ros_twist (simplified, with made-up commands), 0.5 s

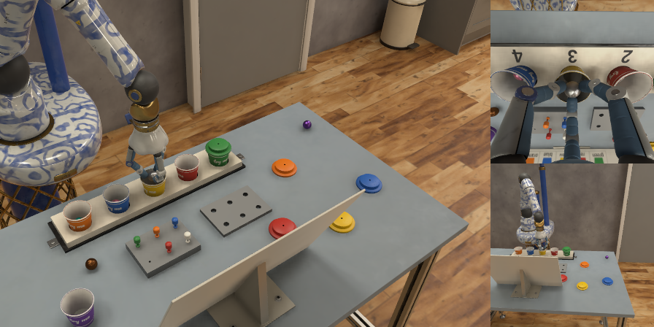R 378 208 83, 0 0 -100, 48 88 0, 22, tips 0 -19 146, 17 10 146, -16 9 146. Base. Camera 1251 -184 949, -59 46 -66, 59 81 4

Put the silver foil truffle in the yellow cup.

twist: {linear: {x: 0.000, y: 0.000, z: 0.000}, angular: {x: 0.00, y: 0.00, z: 0.00}}
gripper: {position: 0.027}
thumb: {thumb_x: 0.000, thumb_y: -0.010, thumb_z: 0.002}
index: {index_x: 0.010, index_y: 0.006, index_z: 0.003}
middle: {middle_x: -0.012, middle_y: 0.005, middle_z: 0.003}
cmd_vel: {linear: {x: 0.000, y: 0.000}, angular: {z: 0.000}}
